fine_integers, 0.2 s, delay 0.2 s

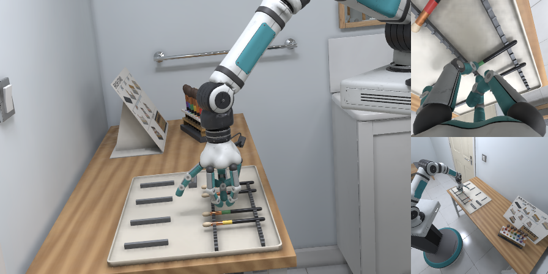R 254 598 57, 1 0 -100, -72 69 0, 20, tips 0 -16 147, -20 7 93, 11 15 147, -11 15 147, -109 -35 131. Base. Camera -679 1520 571, 70 -66 -26, -70 -71 -10
25403,59762,5694,-12251,28870,-9,1968,0,-1619,14653,-1967,664,9349,1117,1483,14655,-1112,1511,14700,-10898,-3524,13105,0,0,0

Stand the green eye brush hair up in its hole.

25439,59764,5078,-12249,28870,-7,1977,0,-1642,14653,-1973,664,9322,1115,1501,14654,-1097,1504,14691,-11040,-3564,12973,22,5,0
